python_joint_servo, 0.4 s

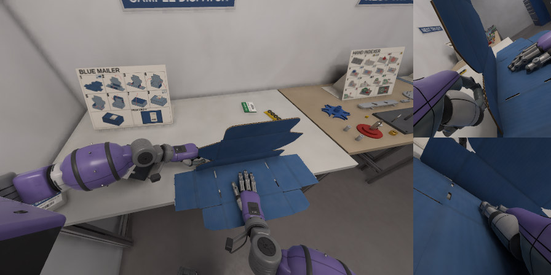R joints 32 43 -79 119 -43 -67 91, 352 -80 807, 42 5 -91, 90 11 42, 29, tips 55 104 74, 27 143 97, 4 154 102, -18 145 97. L joints 42 59 -52 114 68 -25 -17, 423 118 893, 19 -28 -94, -56 76 -34, 0, tips 33 -79 94, 29 -106 123, 5 -40 64, -10 -37 58. Torso joints 489. Base. Head 12 47. Camera 132 17 1381, 67 14 -73, 21 -98 0
right.servo_j([0.555, 0.751, -1.377, 2.072, -0.747, -1.177, 1.585])
right.gripper.move(0.029)
right.move_thumb(0.055, 0.104, 0.074)
right.move_index(0.027, 0.143, 0.097)
right.move_middle(0.004, 0.154, 0.102)
right.move_ring(-0.018, 0.145, 0.097)
left.servo_j([0.729, 1.037, -0.913, 1.994, 1.193, -0.442, -0.291])
left.gripper.move(0.000)
left.move_thumb(0.033, -0.079, 0.094)
left.move_index(0.029, -0.106, 0.123)
left.move_middle(0.005, -0.040, 0.064)
left.move_ring(-0.010, -0.037, 0.058)
torso.move(0.489)
base.move(0.000, 0.000, 0.000)
head.move(0.211, 0.822)

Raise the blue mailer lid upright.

right.servo_j([0.562, 0.750, -1.379, 2.066, -0.698, -1.169, 1.567])
right.gripper.move(0.014)
right.move_thumb(0.056, 0.104, 0.074)
right.move_index(0.028, 0.138, 0.103)
right.move_middle(0.006, 0.145, 0.110)
right.move_ring(-0.017, 0.140, 0.103)
left.servo_j([0.374, 1.127, -0.706, 2.061, 0.934, -0.229, -0.091])
left.move_thumb(0.033, -0.078, 0.095)
left.move_index(0.029, -0.110, 0.122)
left.move_ring(-0.009, -0.037, 0.058)
